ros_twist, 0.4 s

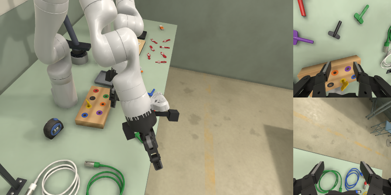R 480 -659 211, 42 -32 -85, 21 -88 44, 85. L 301 -365 97, -10 -26 -96, -11 -95 28, 56. Camera 442 -947 717, -2 71 -71, 99 11 9

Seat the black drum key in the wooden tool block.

right_twist: {linear: {x: 0.000, y: 0.000, z: 0.000}, angular: {x: 0.00, y: 0.00, z: 0.00}}
right_gripper: {position: 0.085}
left_twist: {linear: {x: 0.090, y: -0.006, z: -0.012}, angular: {x: 0.10, y: -0.89, z: -0.57}}
left_gripper: {position: 0.056}
